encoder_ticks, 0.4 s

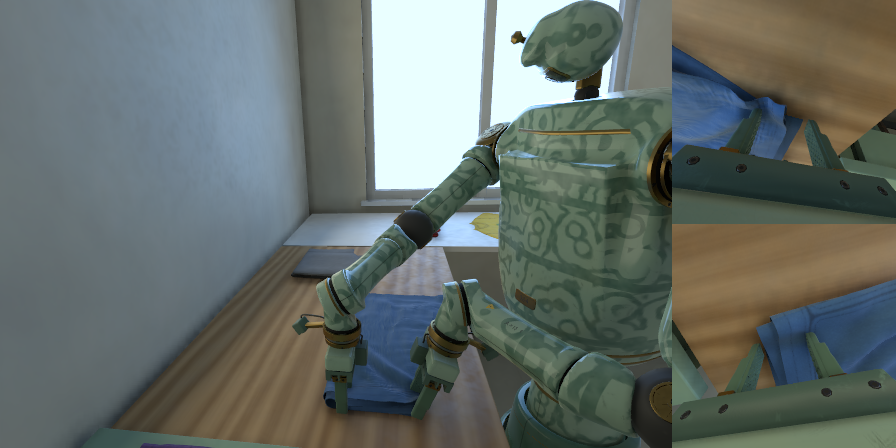R joints 61 -7 -64 46 75 -104 -81, 531 10 798, 1 -4 -100, -34 -94 3, 56. L joints 45 28 -76 112 58 -98 87, 403 60 803, 32 -14 -94, 34 94 -3, 56. Torso joints 340. Base. Camera 635 610 1298, -16 -95 -26, -98 18 -5
2746,1966,1325,2573,2905,865,1130,56,2562,2369,1189,3324,2704,933,3040,56,340,0,0,2048

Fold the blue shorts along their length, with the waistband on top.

2746,1964,1324,2565,2902,872,1124,56,2560,2369,1188,3319,2700,939,3035,56,340,0,0,2048
